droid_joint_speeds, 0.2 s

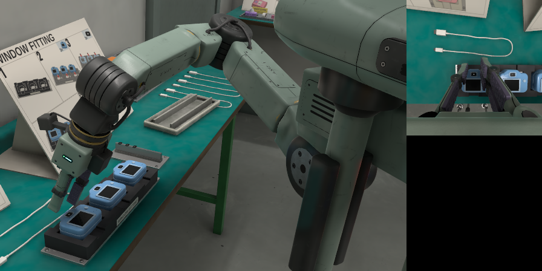R joints 7 107 -79 128 -92 86 84, 481 374 87, 31 24 -92, 63 -78 1, 26. Torso joints 580. Base. Camera -213 547 556, 75 -50 -44, -52 -85 7

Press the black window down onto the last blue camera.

[0.02, 0.02, -0.01, 0.07, -0.14, -0.04, 0.07, 0.78, 0.000, 0.000, 0.000, 0.00]
